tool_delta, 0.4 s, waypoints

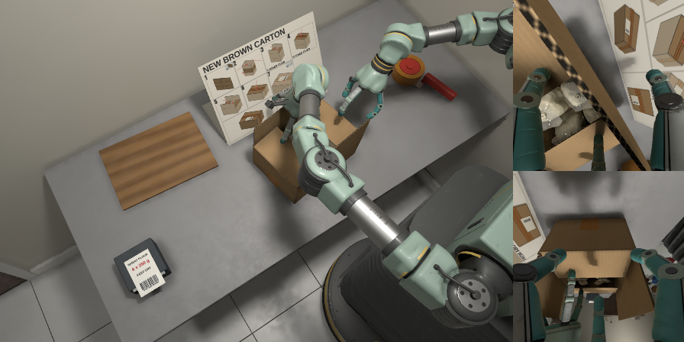R 295 1063 680, -34 89 -29, 22 -22 -95, 103, tips 0 -60 147, 52 30 147, -51 30 147. L 111 1096 663, -11 99 13, -64 -17 75, 142, tips 0 82 147, 73 -40 146, -71 -41 146. Base. Camera 1252, 0 92 40, 100 0 0

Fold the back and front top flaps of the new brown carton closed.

R480552443525511512501t500500500i500500500m500500500 L499496506500500500500t500500500i496499501m500500500 B500500500
